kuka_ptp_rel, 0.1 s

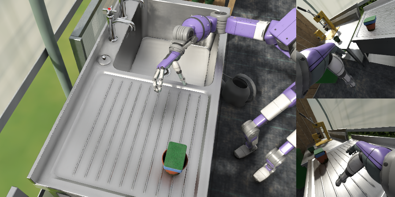R joints 86 65 -35 94 95 -48 37, 621 -267 401, 20 75 -63, 98 -14 15, 96, tips 15 -12 123, 21 106 124, 4 106 125, -13 107 122. L joints 22 110 47 121 100 -81 45, 435 285 497, 0 0 -100, -100 0 0, 96, tips 15 12 123, 21 -106 124, 4 -106 125, -13 -107 122. Torso joints 323. Camera 1058 264 1283, -30 -49 -82, -86 52 1

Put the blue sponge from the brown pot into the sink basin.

R: PTP_REL {A1 4.81, A2 -4.09, A3 -3.01, A4 -0.71, A5 -6.97, A6 -4.76, A7 7.85}
